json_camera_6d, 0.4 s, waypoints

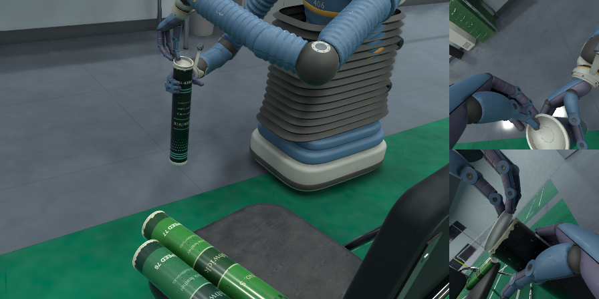R -120 -228 1529, 38 43 -82, -92 17 -34, 65, tips 11 4 144, 23 85 141, 7 82 142, -9 87 137. L -168 -320 1518, 6 91 41, 84 17 -51, 0, tips 15 -32 144, 23 -47 142, 5 -48 143, -11 -42 138. Camera 1080, 7 -86 -50
{"right": {"position": [-0.120, -0.228, 1.529], "rotation": [0.008, -0.888, -0.459, -0.925, 0.168, -0.341], "gripper": 0.065, "thumb": [0.011, 0.004, 0.144], "index": [0.023, 0.085, 0.141], "middle": [0.007, 0.082, 0.142], "ring": [-0.009, 0.087, 0.137]}, "left": {"position": [-0.168, -0.320, 1.518], "rotation": [0.531, -0.381, 0.757, 0.845, 0.171, -0.507], "gripper": 0.000, "thumb": [0.015, -0.032, 0.144], "index": [0.023, -0.047, 0.142], "middle": [0.005, -0.048, 0.143], "ring": [-0.011, -0.042, 0.138]}}

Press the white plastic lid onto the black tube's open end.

{"right": {"position": [-0.120, -0.228, 1.529], "rotation": [0.009, -0.887, -0.461, -0.925, 0.168, -0.341], "gripper": 0.049, "thumb": [0.012, 0.014, 0.145], "index": [0.022, 0.075, 0.140], "middle": [0.006, 0.080, 0.141], "ring": [-0.008, 0.085, 0.137]}, "left": {"position": [-0.169, -0.315, 1.521], "rotation": [0.531, -0.381, 0.757, 0.845, 0.171, -0.506], "gripper": 0.000, "thumb": [0.017, -0.047, 0.142], "index": [0.021, -0.038, 0.138], "middle": [0.005, -0.041, 0.139], "ring": [-0.011, -0.043, 0.138]}}
